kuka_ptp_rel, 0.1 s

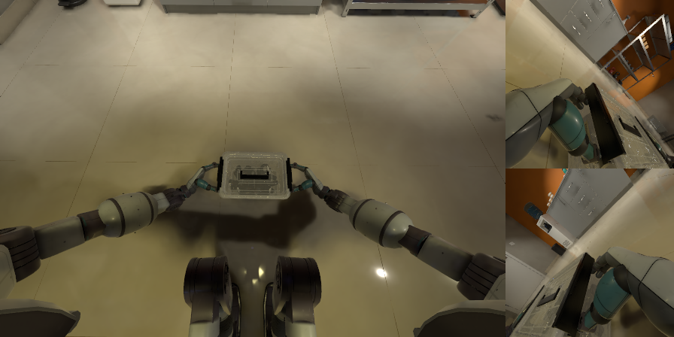R joints 51 49 -57 81 14 33 104, 583 -171 120, 2 98 -22, 100 -4 -7, 102, tips 18 -4 153, 28 119 154, 6 118 155. L joints 64 51 -78 82 36 36 89, 583 153 119, 0 -98 -22, -100 -2 8, 101, tips 15 3 152, 28 -120 154, 6 -118 154. Torso joints 17. Base. Head 0 69. Camera 323 0 918, 36 0 -93, 0 -100 0

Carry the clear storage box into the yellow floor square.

R: PTP_REL {A1 -0.20, A2 0.50, A3 0.23, A4 0.96, A5 0.20, A6 -0.48, A7 -0.05}
R: GRIP(85.3)
R: SET_thumb({thumb_x -0.7, thumb_y 1.5, thumb_z 0.0})
R: SET_middle({middle_x 0.0, middle_y -2.0, middle_z 0.0})
L: PTP_REL {A1 -0.10, A2 0.54, A3 0.29, A4 1.03, A5 0.18, A6 -0.52, A7 -0.18}
L: GRIP(84.1)
L: SET_thumb({thumb_x -1.4, thumb_y -1.3, thumb_z 0.1})
L: SET_index({index_x -0.8, index_y 1.6, index_z 0.0})
L: SET_middle({middle_x 0.0, middle_y 1.6, middle_z 0.0})
